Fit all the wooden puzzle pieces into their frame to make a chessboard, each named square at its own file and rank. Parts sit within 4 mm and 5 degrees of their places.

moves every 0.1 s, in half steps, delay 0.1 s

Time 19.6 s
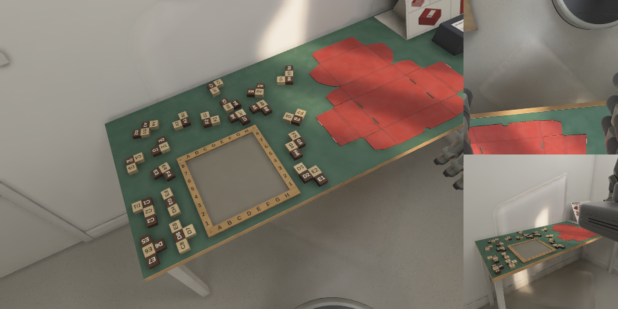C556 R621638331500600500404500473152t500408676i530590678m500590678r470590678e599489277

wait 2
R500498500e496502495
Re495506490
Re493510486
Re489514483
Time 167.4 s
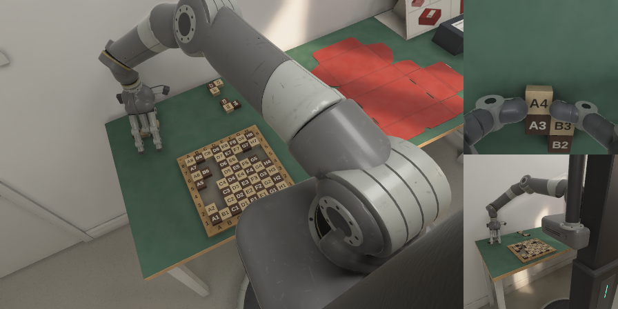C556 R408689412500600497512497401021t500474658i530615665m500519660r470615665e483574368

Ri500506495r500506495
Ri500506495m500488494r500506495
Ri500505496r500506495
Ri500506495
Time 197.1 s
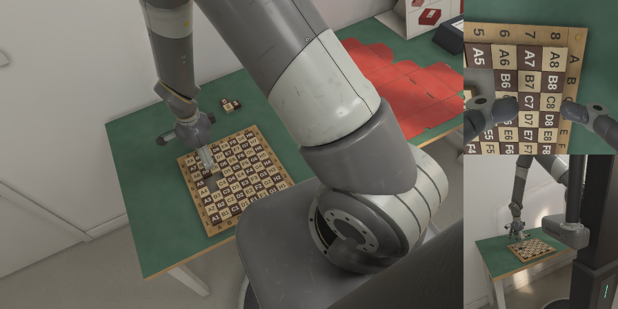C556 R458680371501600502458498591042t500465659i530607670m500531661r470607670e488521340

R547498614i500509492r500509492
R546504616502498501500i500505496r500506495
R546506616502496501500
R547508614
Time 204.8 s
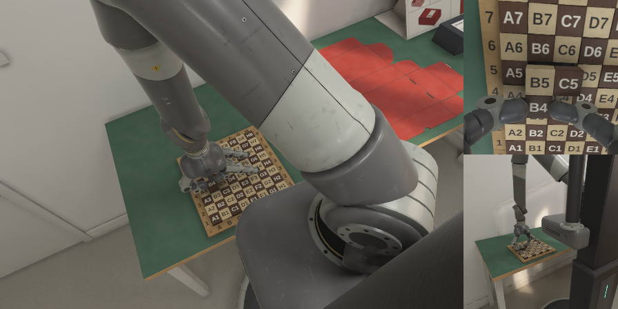C556 R467682346502600501590497543022t500474658i530625657m500519660r470626656e477518319

R500510500
R500510500
R500510500
R500508500
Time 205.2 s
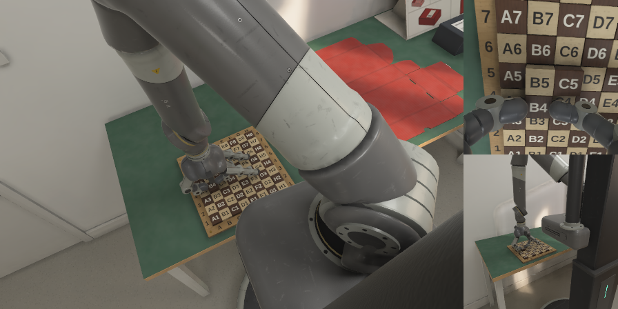C556 R467685346502600501590497543022t500474658i530625657m500519660r470626656e476520321

R500504500
R500502500
R500502500
hold
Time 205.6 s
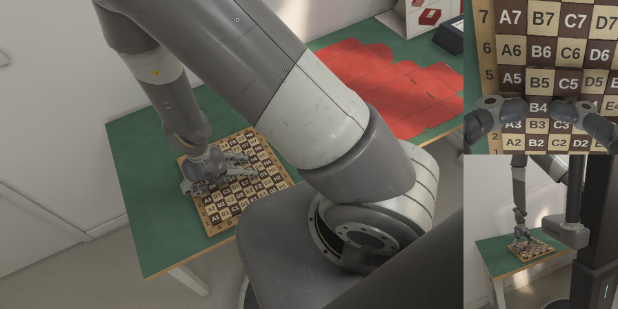C556 R466686346502600501590497543022t500474658i530625657m500519660r470626656e476521322

R502500501
hold
hold
R500500500m500491495
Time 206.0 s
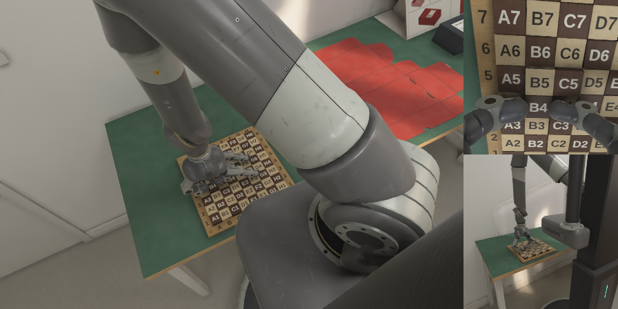C556 R467686347502600501590497543022t500474658i530625657m500519660r470626656e476521323

R500502500t500502499i500501499m500496498
Rt500499500i500501500m500501500
R500498500t500498500m500502500
R500484500t500496500m500504500
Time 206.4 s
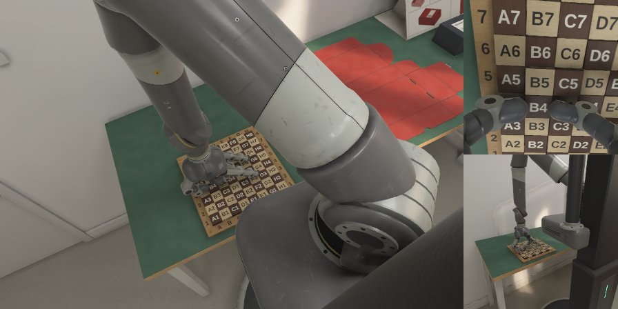C556 R467686347502600501590497543022t500474658i530624658m500519660r470626656e475522323

R502464501t500492500i500501499m500510500
R505442510t500490501m500513500r500499501
R510422525499500502500
R516402541
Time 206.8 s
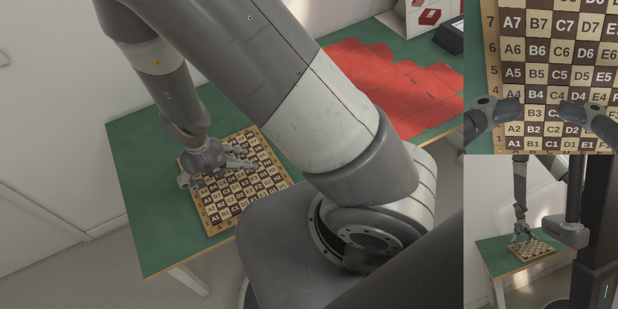C556 R467676348502600501590498543040t500466658i530623659m500530660r470626656e479516317

R520390554t500498500
R521390556500500500500t500500499
R522396557
R522410555498500499500
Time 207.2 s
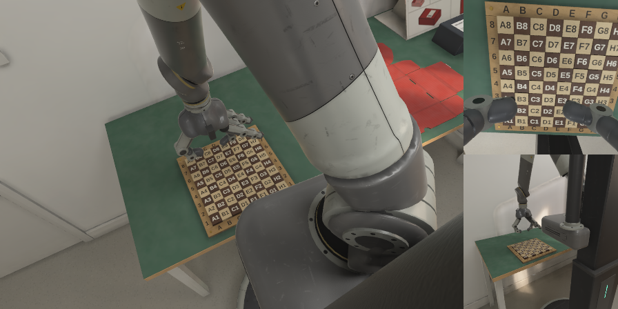C556 R471652360500600501590499543047t500463658i530623659m500534660r470625657e494503309

R519426551
R514446540498500499500
R510466528
R505486515
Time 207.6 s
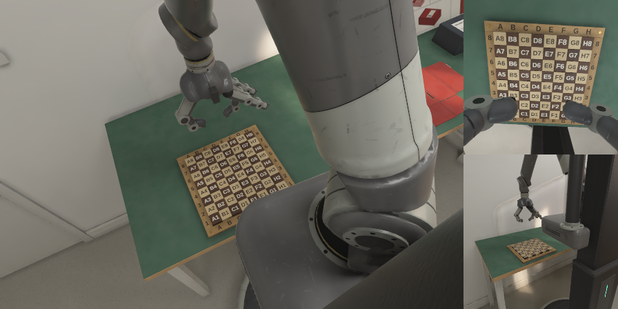C556 R475638369500600500590500543047t500464658i530623659m500534660r470625657e504498306

R501496506
hold
hold
hold
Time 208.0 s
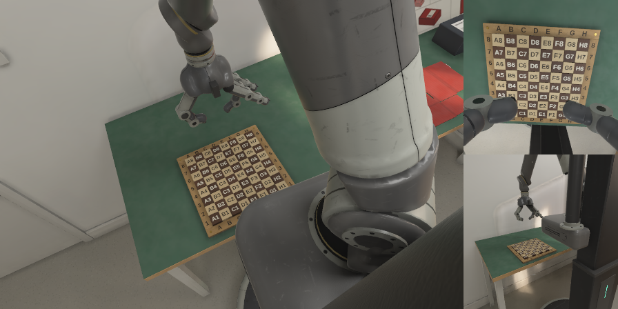C556 R475636371500600500590500543047t500464658i530623659m500534660r470625657e505498307

hold
hold
hold
hold
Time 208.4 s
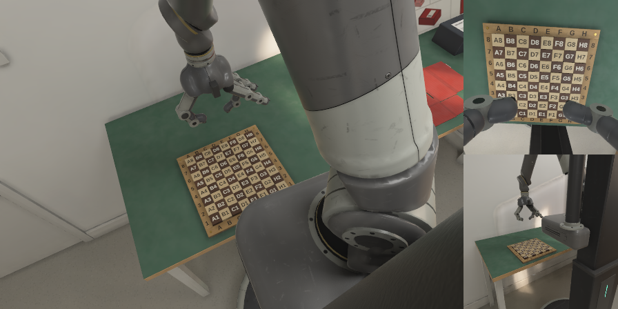C556 R475636371500600500590500543047t500464658i530623659m500534660r470625657e505498307

hold
hold
hold
hold
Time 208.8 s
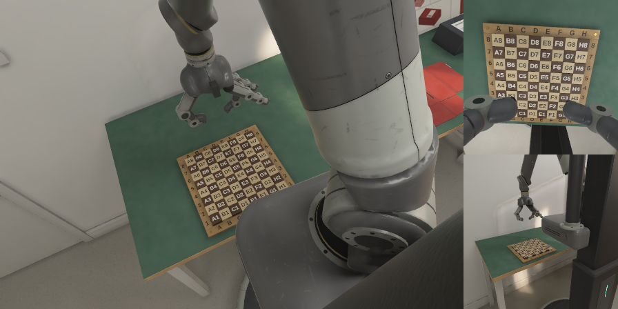C556 R476636371500600500590500543047t500464658i530623659m500534660r470625657e505498307

done
